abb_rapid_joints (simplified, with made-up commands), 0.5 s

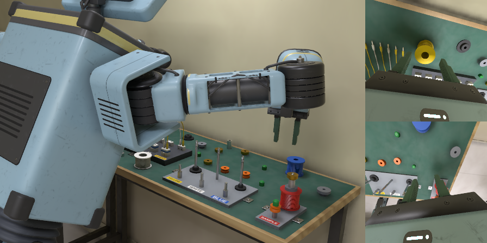R joints 131 54 -106 94 -82 85 -162, 537 -338 163, 0 0 -100, 35 -94 0, 42. L joints 118 34 -101 68 94 -81 33, 627 277 91, 0 1 -100, 0 -100 -1, 72. Torso joints 397. Base. Camera -593 -968 605, 70 64 -30, 68 -73 3
T_ROB_R: MoveAbsJ [131.5,54.3,-105.6,94.1,-82.1,85.3,-162.4], v10, fine, tool0;
T_ROB_R: g_MoveTo 41.9;
T_ROB_L: MoveAbsJ [118.4,34.3,-100.9,67.7,94.3,-81.1,33.0], v10, fine, tool0;
T_ROB_L: g_MoveTo 72.0;
Set_torso [397.0];
Set_base [0.0,0.0,0.0];

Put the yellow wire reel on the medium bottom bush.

T_ROB_L: MoveAbsJ [114.2,33.8,-101.0,66.1,92.3,-77.7,32.3], v100, fine, tool0;
Set_base [-0.2,-0.1,0.0];
